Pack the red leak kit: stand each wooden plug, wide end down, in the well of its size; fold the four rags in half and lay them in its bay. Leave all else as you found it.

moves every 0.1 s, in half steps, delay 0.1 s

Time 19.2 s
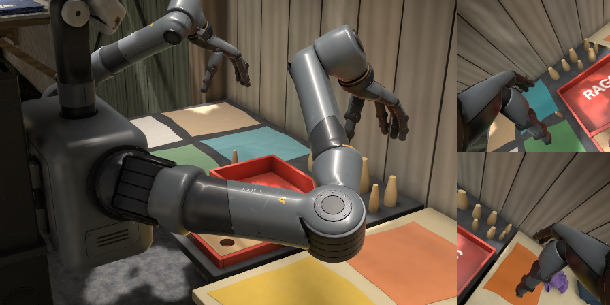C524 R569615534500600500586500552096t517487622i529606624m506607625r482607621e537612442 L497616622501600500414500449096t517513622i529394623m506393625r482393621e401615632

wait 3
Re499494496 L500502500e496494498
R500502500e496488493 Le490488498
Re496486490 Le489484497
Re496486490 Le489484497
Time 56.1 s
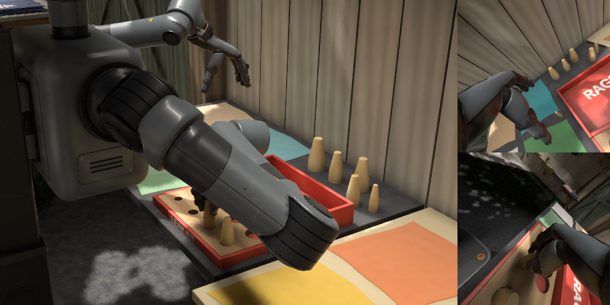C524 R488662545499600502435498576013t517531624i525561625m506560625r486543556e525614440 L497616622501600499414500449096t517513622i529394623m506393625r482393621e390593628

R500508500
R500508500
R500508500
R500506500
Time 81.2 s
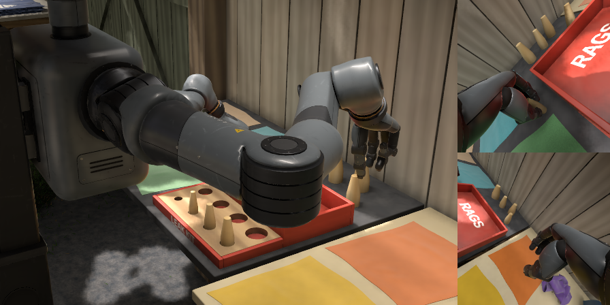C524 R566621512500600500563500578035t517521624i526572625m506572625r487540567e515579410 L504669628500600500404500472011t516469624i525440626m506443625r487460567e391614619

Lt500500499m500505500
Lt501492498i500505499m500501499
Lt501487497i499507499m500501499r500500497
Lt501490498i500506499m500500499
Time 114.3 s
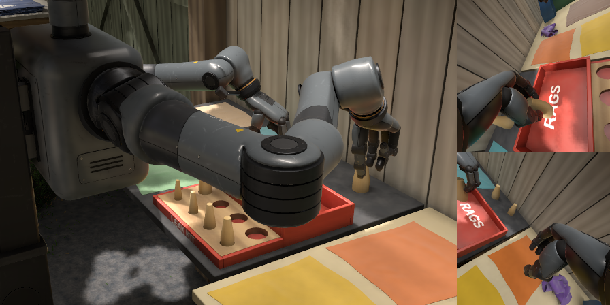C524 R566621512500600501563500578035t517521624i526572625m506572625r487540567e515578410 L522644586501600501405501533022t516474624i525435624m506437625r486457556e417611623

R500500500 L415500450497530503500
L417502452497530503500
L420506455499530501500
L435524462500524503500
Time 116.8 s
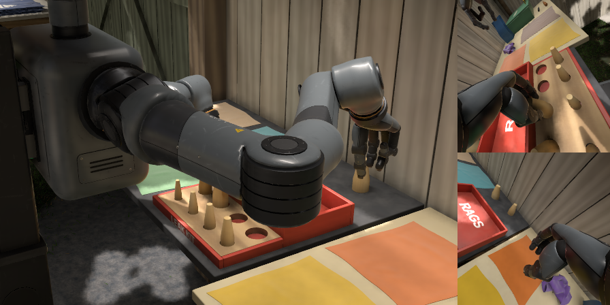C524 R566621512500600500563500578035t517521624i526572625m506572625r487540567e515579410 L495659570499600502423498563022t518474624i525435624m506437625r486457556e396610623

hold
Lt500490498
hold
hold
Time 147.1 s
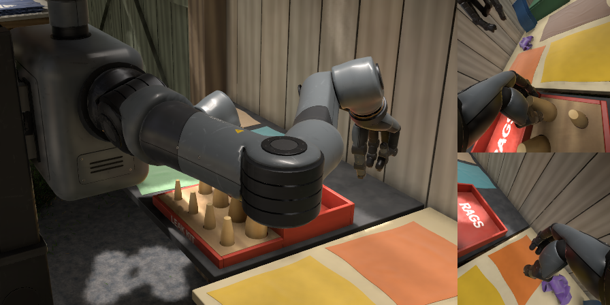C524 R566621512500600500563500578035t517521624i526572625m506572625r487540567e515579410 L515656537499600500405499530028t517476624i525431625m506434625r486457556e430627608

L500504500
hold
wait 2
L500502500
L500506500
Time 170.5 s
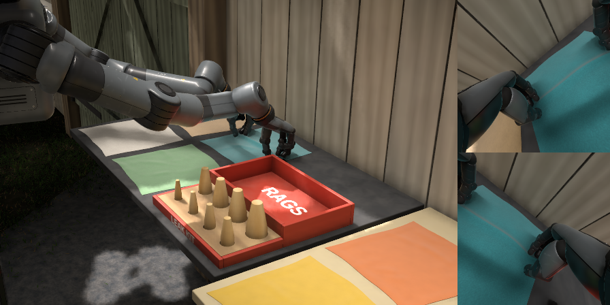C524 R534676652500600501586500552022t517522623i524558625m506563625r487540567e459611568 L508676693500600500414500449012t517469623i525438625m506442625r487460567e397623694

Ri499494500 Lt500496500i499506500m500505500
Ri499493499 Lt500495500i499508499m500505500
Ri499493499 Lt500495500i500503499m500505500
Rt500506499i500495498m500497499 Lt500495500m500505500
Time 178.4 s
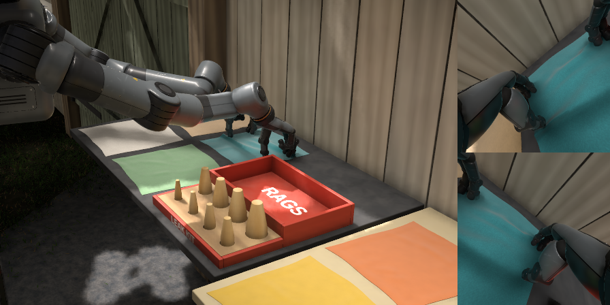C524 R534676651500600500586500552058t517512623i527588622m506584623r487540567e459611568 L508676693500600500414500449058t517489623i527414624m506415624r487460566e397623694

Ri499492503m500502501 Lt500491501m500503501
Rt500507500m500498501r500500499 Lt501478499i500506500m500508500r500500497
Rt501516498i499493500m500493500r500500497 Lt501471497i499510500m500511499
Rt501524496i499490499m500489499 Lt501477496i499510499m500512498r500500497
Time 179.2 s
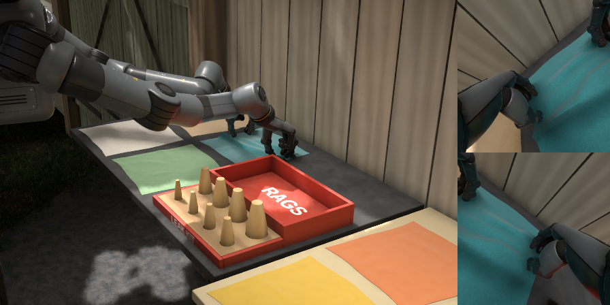C524 R534676652500600501586500552022t518536620i526575624m506574623r487541563e459611568 L508676693500600500414500449041t517480623i526422624m506422624r487460566e397623694

Ri501509501 Lt500507500i500498500m500498500
Rt499490500m500505500 Lt500504500i500501500
Rt500493500i500503500m500505501 Lt500501500
Rt500493500m500505501 L503504500t500499500i500502500
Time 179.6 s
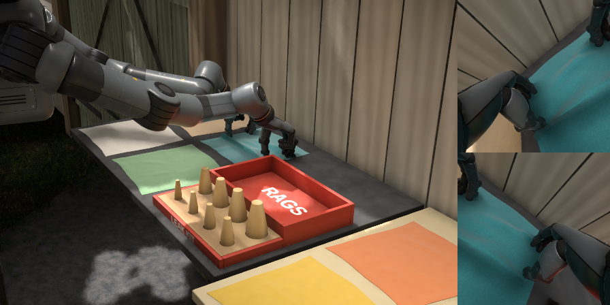C524 R534676651500600500586500552049t517516623i527582625m506579624r487541566e459611568 L508676693500600500414500449054t517489624i527417625m506419624r487460567e397623694

Lt500498500m500499501
Rt500499500i500501500m500505501
Rt500502500 Li500502500
Ri500499500
Rt500502500 Lt500499500
Rt500502500i500498500m500505501
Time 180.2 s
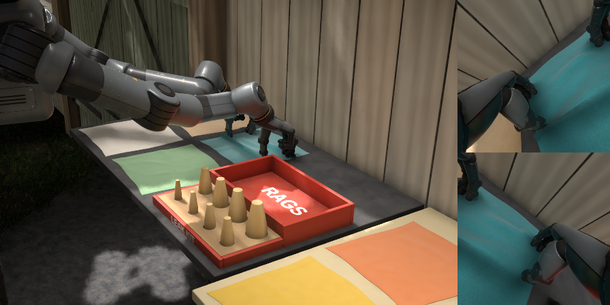C524 R534676651500600500586500552054t517511623i527583625m506580624r487541566e459611568 L508676693500600500414501449052t517488624i527419625m506419625r487460567e398623694

R501504501500500500500
Ri500498500 L501506499500500500500
R501506501501500499500i500498500m500505502 L501508499501500499500
R501506501503500497500t500502501 L501508499500502497500
R501508501 L500510500500502497500
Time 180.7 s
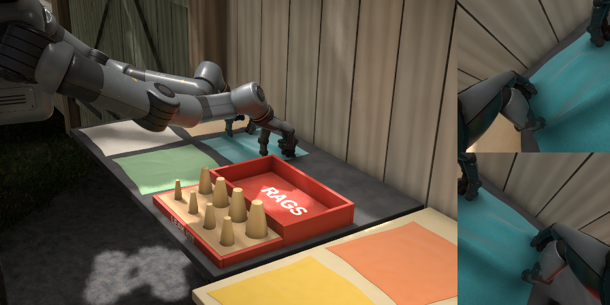C524 R533676651501600501586498551054t517511623i527581625m506581625r487541566e459611567 L508676693501600501414502449052t516488624i527420625m506419625r487460567e397624694

R501510501500500497500 L501512501501500499500i500499500m500499500
Rt500503500m500502500 L501512501501500499500
Rm500500499 Lt501499500m500500499
Rm500497499 Lm500501499
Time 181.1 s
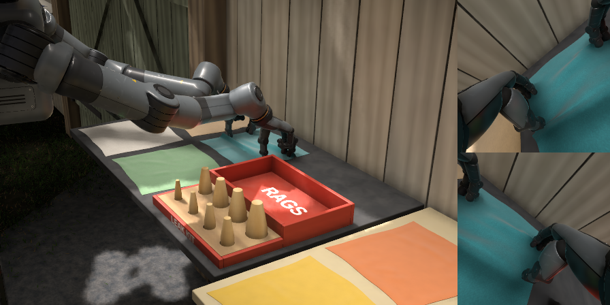C524 R533676652503600501586497551055t516512624i527581625m506585626r487541566e459612567 L508676693503600501414503449053t516488623i527419625m506418625r487460567e397624694

Rm500496499 Lt502499500m500501500
Rt501503500
hold
Rt501504499
L506512503
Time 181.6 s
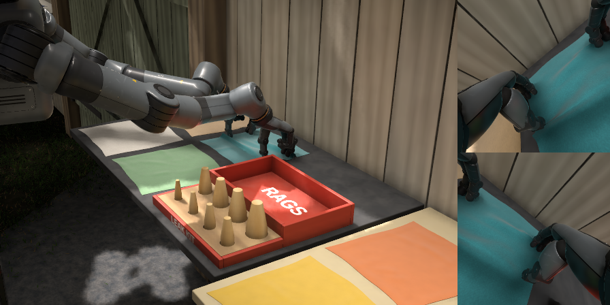C524 R533676652503600501586497551053t516512624i527581625m506581625r487541566e459612567 L508676693503600501414503449052t516488623i527419625m506419625r487460567e397624694

L510512507t502499501
Rt502504500 L512512508
L514512509t503495501
R504508502501500501500 L514512509
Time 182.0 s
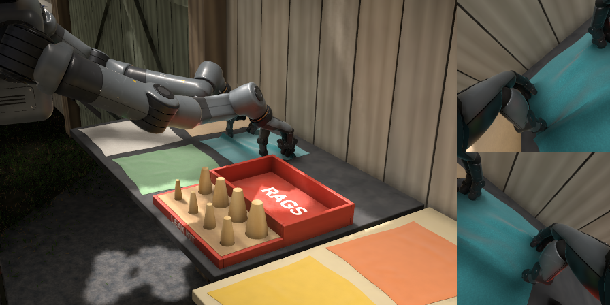C524 R533676651503600501586497551053t517512623i527581625m506581625r487541566e458612567 L509676694502600501414502449058t516493624i527419625m506419625r487460567e398623694

L515510510t503490500
R504508502500500500500 L515510510t503487500
R503508503 L515510510t502485499
L512510508t502484499
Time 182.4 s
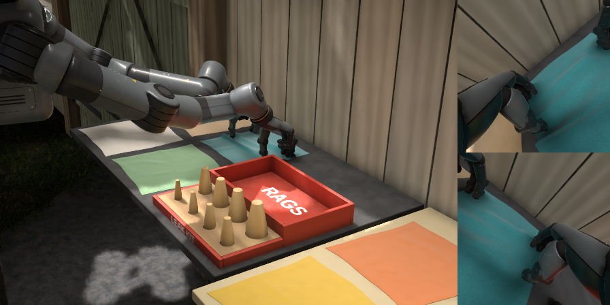C524 R533676651502600501586498552052t517512623i527581625m506581625r487541566e459611567 L512676695502600501414502449059t517495624i527419625m506419625r487460567e400623693

L508510506t502484499
Lt502485499
Rt501504501 Lt502486499
Lt501487499
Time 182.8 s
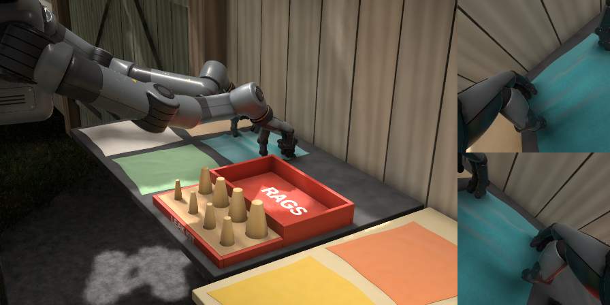C524 R533676651502600501586498552052t517512623i527581625m506581625r487541566e459611567 L512676695502600501414502449053t517488623i527419625m506419625r487460567e401622693

Lt501488499
hold
Rt500504500
Lt501491500
L504508504t501492500
Rt501503499 L504504504
R504510502 L503496503t501493500
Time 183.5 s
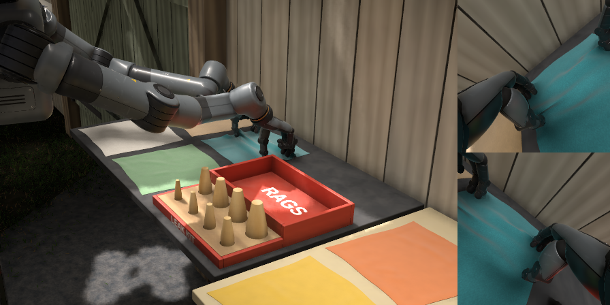C524 R533676651502600501586498552052t517513624i527581625m506581625r487541566e459611567 L512676695502600501414503449048t517484624i527419625m506419625r487460567e401622693

L501488501500500500500t500496500
L501484501t499504500
L500488500t499508500
Rt501506500 L500494500t499508500
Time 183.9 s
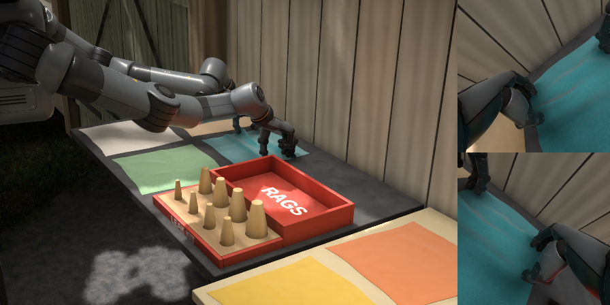C524 R534676652502600501586498552053t517511623i527581625m506581625r487541566e459611567 L512674696502600501414503449045t518481624i527419625m506419625r487460567e401622693

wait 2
L503502500
Rt501506500 Lt500502500i500499500m500499500
Rt501507500 L499502499499500501500t500504500i500497500m500497500
L494502497t500503500
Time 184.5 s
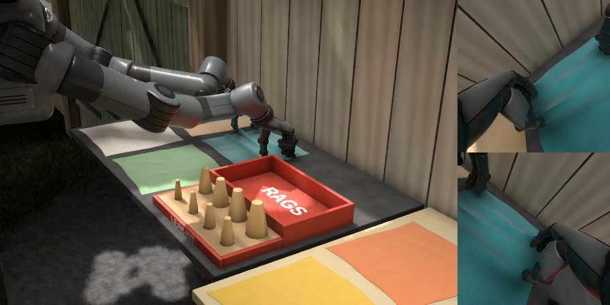C524 R533676651502600501586498552053t517511623i527581625m506581625r487541566e459611567 L512673696502600501414503449052t517487624i527419625m506419625r487460567e400622694

Rm500501500 L488500492
L481502488
L479508487500500503500
Rt501507500 L481514488e486504508
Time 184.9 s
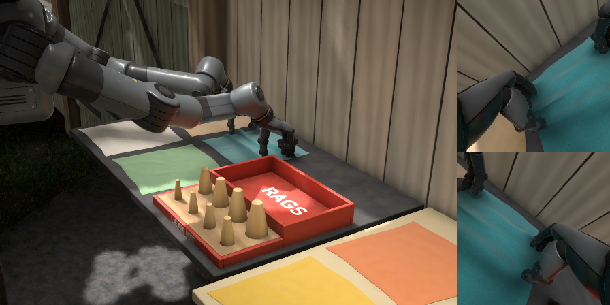C524 R533676651502600501586498552053t517512623i527581625m506581625r487541566e459611567 L509673694502600501414502449057t517490624i527416625m506416625r487460567e398623694

L488516492
Rm500499500 L496514498
Rt501507500
hold
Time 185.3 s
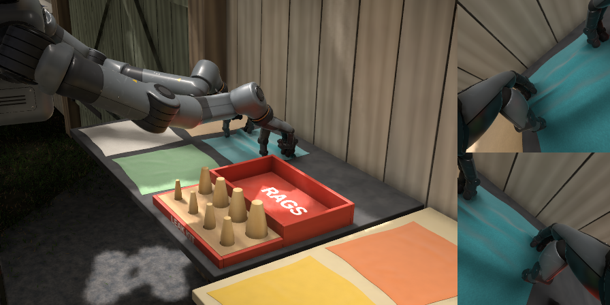C524 R533676651502600501586498552053t517512623i527581625m506582625r487541566e459612567 L506675692501600501414501449057t517490624i527416625m506416625r487460567e396624695

L503502500
Rt502508500
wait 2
R501508501500500500500 L501506501
L501508501
R503510503 L501508501
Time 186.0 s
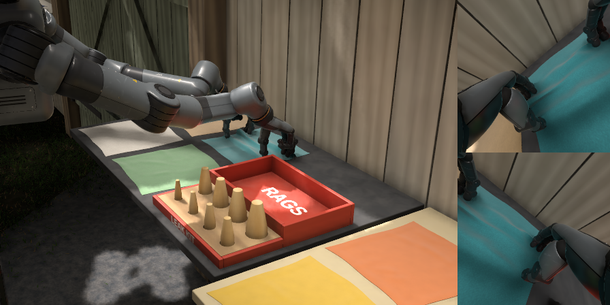C524 R533676651501600500586499552052t517513624i527581625m506581625r487541566e459611567 L506676692501600501414501449057t517490624i527416625m506416625r487460567e396624695

L503508500
R503510503500500500500 L503512500
L501514501499500501500m500499500
Rt501507500
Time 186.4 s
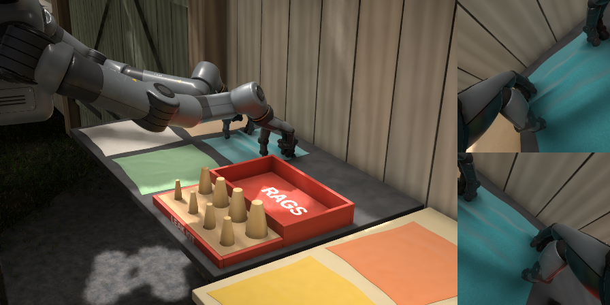C524 R533676651501600500586499552052t517513624i527581625m506581625r487541566e459611568 L506676692501600501414501449058t516491623i527416625m506416625r487460567e396624695

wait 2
Lt501500500
hold
Rm500501500
Lm500498500
Rt501507499 Lt502500500
Rt500504499i500497500m500497500 Lt501497500i500503500m500502500
Rt500501500i499492500m500492500 Lt501491500i499508500m500508500
Rt500502500i500499500m500498500 Lt501487500i499512500m500512500
R501510501t501514499i500496499m500496499r500500499 Lt501499500i499512500m500512500
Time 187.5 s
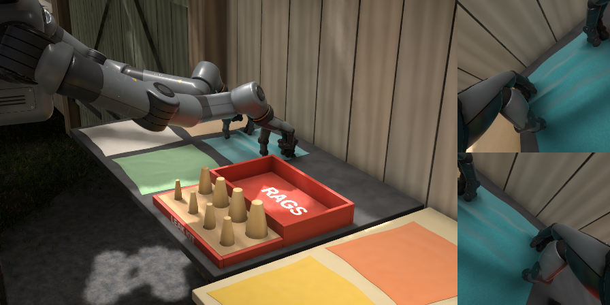C524 R533676651501600500586499552050t517512623i526578625m506579624r487541566e459611568 L506676692501600500414501449057t516491623i527417625m506418624r487460567e396624695

Rt502526496i499491499m500492498r500500497 Lt501498500i500501500m500499500
Rt503533493i499487498m500488497 Lt501486499i500505499m500503499r500500498
Rt503531492i499488498m500488497r500500497 Lt502475496i499510498m500508497r500500497
Rt502519494i499488497m500489498r500500497 Lt503467493i499514497m500513496r500500497
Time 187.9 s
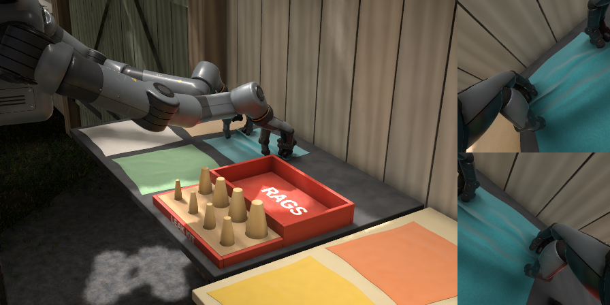C524 R533676651501600500586499552023t518531621i526570624m506570623r487541564e459611568 L506676692501600500414501449047t516488623i526423625m506425624r487460567e396624695

Rt500506499i499490498r500500497 Lt503468492i499513497m500511497r500500497
Rt499497503i500495500m500497501r500500497 Lt503479494i499512498m500509498r500500497
Rt499493504m500500502r500500497 Lt501493499m500506500r500500497
Rt499492504i500499501m500501502 Lt500503503i499507500m500502501r500500497
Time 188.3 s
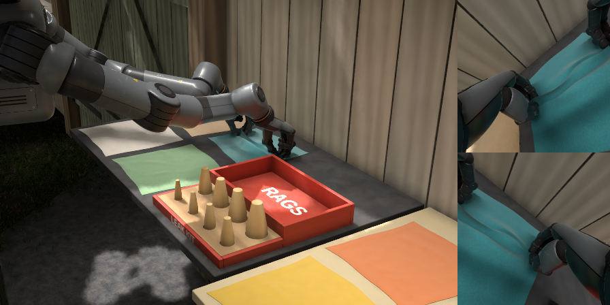C524 R534676652501600501586498552000t519546617i525562623m506560621r487541560e458611568 L507677692501600500414501449001t519455616i525434623m506440620r487460562e396624695

Rt499493503r500501498 Lt499507504i500505500m500501502r500500497
Rt499495502m500501501 Lt499508503
Rt499496501r500501500 Lt499507503i500504500r500499498
Rt499496501i500499500r500500502 Lt499506502i500503500m500499501
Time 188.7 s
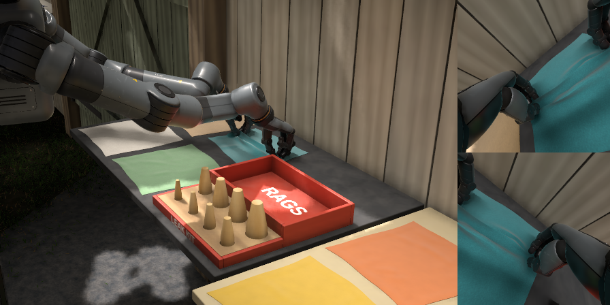C524 R534676652502600501586498552008t518538622i525562624m506561623r487541558e459611568 L507677692502600500414502449004t518460620i525436624m506442622r487460559e396624695

Ri500500501m500501501r500500503 Lt499505502r500498500
Rt500496502r500499503 Li500502500m500499501r500499502
Rt500496501r500499503 Lt500503501m500499501r500500503
Rr500499503 Lr500501503
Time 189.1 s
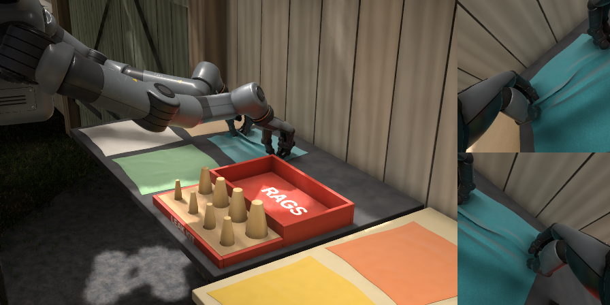C524 R534676652502600501586498552010t517536622i525562624m506562624r487541560e458611568 L507676692502600500414502449010t517465622i525436624m506441623r487458559e396624695

Rt500497501 Li500503500r500501503
R499502499r500500502 L497512500t500494499i499507499m500504499
R497494497 Lt501484495i499511497m500509497r500500499
R499486499 L497510500t503476490i499516494m500512494r500500497
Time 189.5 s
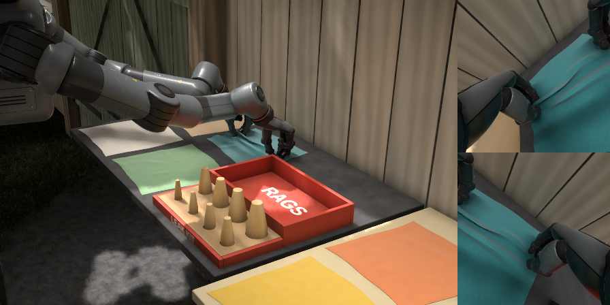C524 R534676652501600501586498552012t517534623i525563625m506562624r487540564e459611567 L507676692502600500414502449010t517465623i525437625m506441624r487459562e396624695

R500480500501500499500t500497500i500501500r500500503 Lt503480491i499516494m500510495
R499486499t500492500i501506500m500506500 Lt502483492r500499497
R499494499t500491500i501507500m500507500 Li499513496
Lm500511495r500499498
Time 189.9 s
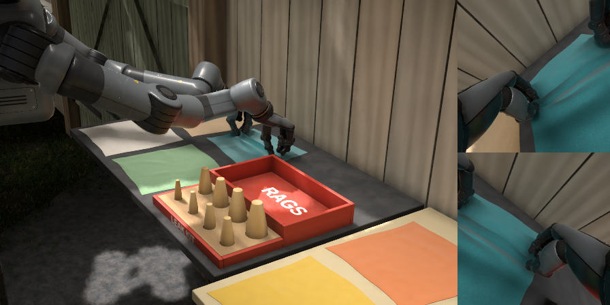C524 R533673651502600501586498552017t517530623i525564625m506564624r487540566e460611565 L507677692501600500414501449000t518457620i525441624m506445623r487459559e396624695

Lt502483492i499514495r500499498
Rt500499500i500501500 Lt502482492
Li499514495m500511495
hold
Lm500512495
Lt503481491m500512494
Li499514495
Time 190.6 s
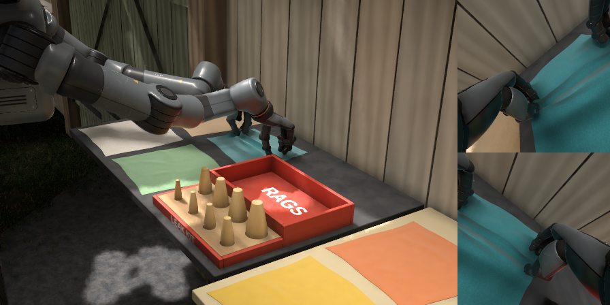C524 R533673651502600501586498552030t517524623i526569625m506569624r487540567e460611565 L507676692501600500414501449000t518458621i524442624m506446624r486457556e396624695

hold
hold
Lt503480491i499515494m500512494
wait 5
R497500500t500496500i500505500m500505500
Rt500490500i501510500m500511500
R496500498t500485500i501515500m500515500
R496502498i501511500
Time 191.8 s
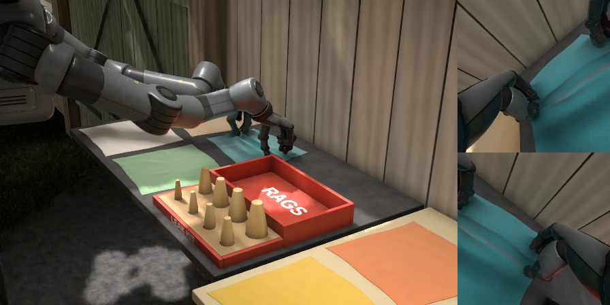C524 R533673651502600501586498552043t517517624i526577625m506577624r487540567e460612564 L507676692501600500414501449000t518458621i524442624m506446624r486457556e396624695

R493502498
R494502500
R497502500
R499504499
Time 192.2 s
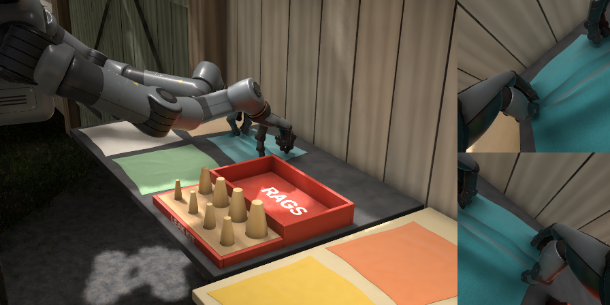C524 R532673651502600501586498552060t517508623i527585625m506585624r487540567e460612563 L507676692501600500414501449000t518458621i524442624m506446624r486457556e396624695

R499504499
R500506500
R500508500
R500510500
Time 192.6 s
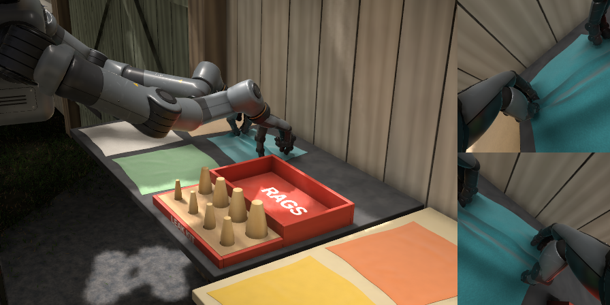C524 R531674651502600501586498552061t517508623i527585625m506585624r487540567e459613563 L507676692501600500414501449000t518458621i524442624m506446624r486457556e396624695

R500510500
R500508500
R499506501
R501506501
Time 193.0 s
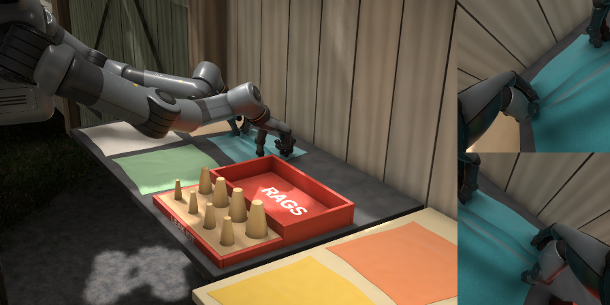C524 R531676651502600501586498552061t517508623i527585625m506585624r487540567e459613563 L507676692501600500414501449000t518458621i524442624m506446624r486457556e396624695

hold
R500504500
hold
Rt501501500
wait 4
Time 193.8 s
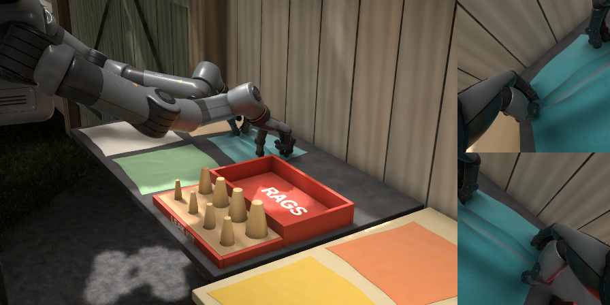C524 R531676651502600501586498552061t516508624i527585625m506585624r487540567e459613564 L507676692501600500414501449000t518458621i524442624m506446624r486457556e396624695

Rt501501501
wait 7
Rt502500500
hold
Rt502500499
hold
hold
R500506500t501502500i500499500m500499500
Rt500508501i499494500m500493501
Rt500513501i499488500m500488501
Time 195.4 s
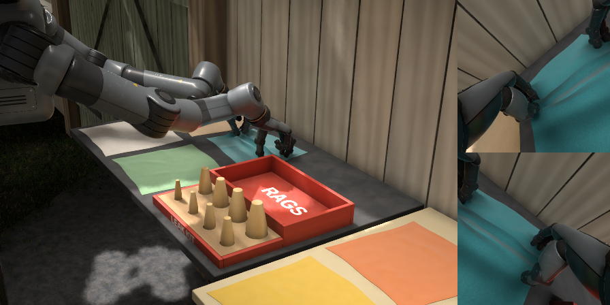C524 R531676651502600501586498552060t517508623i527585625m506585624r487540567e459613564 L507676692501600500414501449000t518458621i524442624m506446624r486457556e396624695

Rt500503500i500500499m500499500
Rt501514499i500497500m500496499r500500498
R503508500t502525496i499492499m500492497r500500497
Rt503533493i499486498m500487496
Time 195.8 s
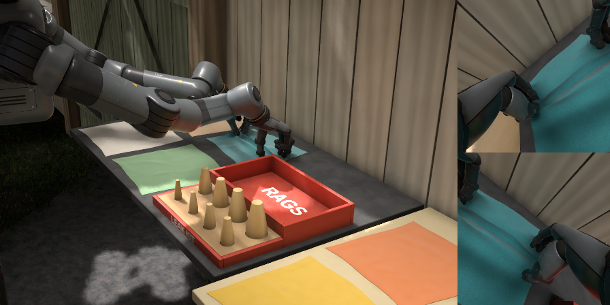C524 R531676651501600501586498552049t516513624i526578625m506578624r487540566e459613564 L507676692501600500414501449000t518458621i524442624m506446624r486457556e396624695

Rt503530493i499487498m500488497r500500497
Ri499490498m500490498r500500497
Rt500501501i499494500m500495501r500500497
Rt499493504m500499502r500500497
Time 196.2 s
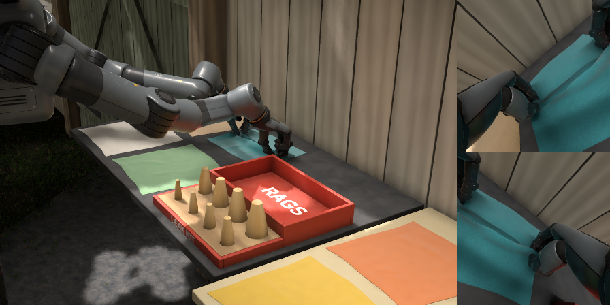C524 R531677651502600501586498552002t519545617i525564623m506563621r487541562e459613564 L507676692501600500414501449000t518458621i524443624m506446624r486457556e396624695

Rt499492504i500499501r500500497
Rt499493503
Rt499488503i500504501m500504502r500500505
Rt499483502i501511501m500510502r500500507
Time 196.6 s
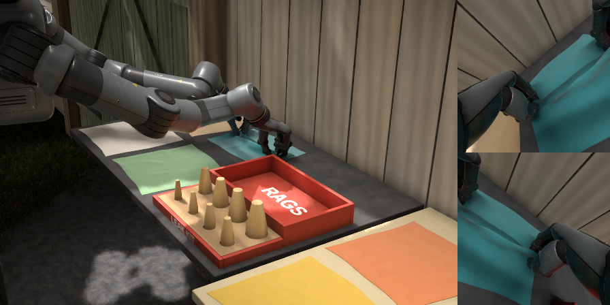C524 R531676651502600501586498552010t518537621i525563624m506563623r487540559e459613564 L507676692501600500414501449000t518458621i524443624m506446624r486457556e396624695

Rt499481502i501513501r500500506
Rt499482502i501511501m500508501r500500503
Rt499484501i500504500m500505500
Rt499486501i500498500
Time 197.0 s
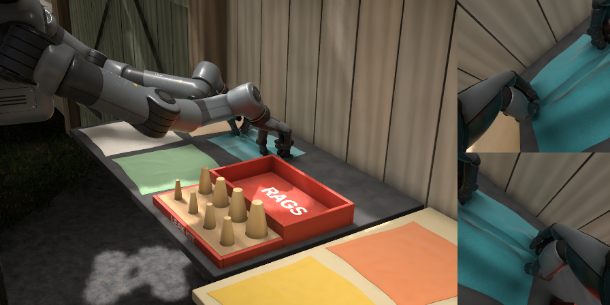C524 R531676651502600501586498552034t517524623i526576625m506573625r487540566e459613564 L507676692501600500414501449000t518458621i524443624m506446624r486457556e396624695

hold
Rt499490501i500497500m500499500
hold
Rm500498500
hold
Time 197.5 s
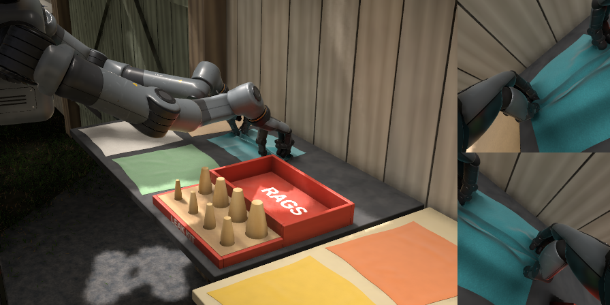C524 R531676651502600501586498552038t517519623i526573625m506573624r487540566e459613564 L507676692501600500414501449000t518458621i524443624m506446624r486457556e396624695

Rt500495501i500498500m500499500
Rt500503500i499494500m500495500
Rt500504500
Rt500504500i499494500m500495500
Rt500504500i499494500m500495500
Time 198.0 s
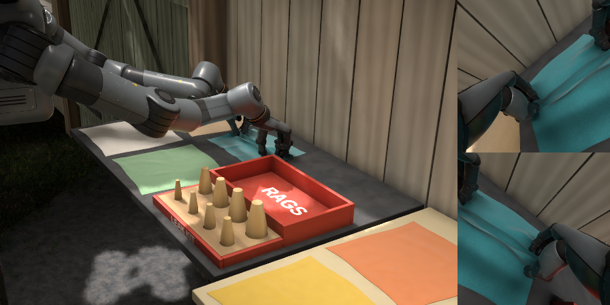C524 R531676651502600501586498552031t517521623i525567625m506568624r487540566e459613564 L507676692501600500414501449000t518458621i524443624m506446624r486457556e396624695

Rt500505500i499494500m500495500
Rt500505500i499494500m500495500
Rt500506500i499494500m500495500
Rt500501500i499494500m500495500
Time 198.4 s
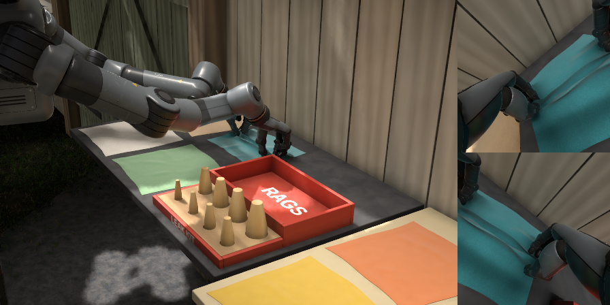C524 R531676651501600501586498552023t516522624i525560625m506562624r487540566e459613564 L507676692501600500414501449000t518458621i524443624m506446624r486457556e396624695

Ri499493499m500495500
Ri499493499m500495500
Ri499494500m500495500
Ri500495500m500495500
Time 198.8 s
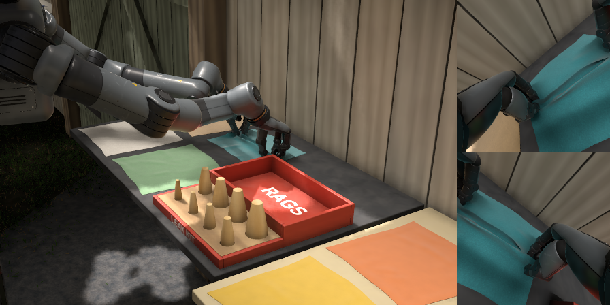C524 R531676651501600501586498552017t516521624i524552625m506556625r487540566e459613564 L507676692501600500414501449000t518458621i524443624m506446624r486457556e396624695

Ri500496499m500495500
Rm500495500
Rm500494500
Rt501514498i500498499m500497498
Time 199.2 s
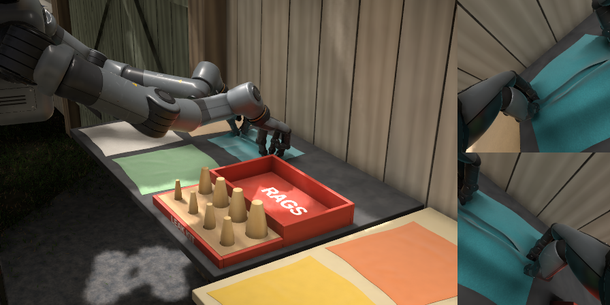C524 R531676651502600501586498552010t516521624i523545623m506551625r487540566e459613564 L507676692501600500414501449000t518458621i524443624m506446624r486457556e396624695

Rt502525494i499494497m500492495r500500497
Rt504535489i499490495m500488492
Rt504531489r500500497
Rt504531489r500500497
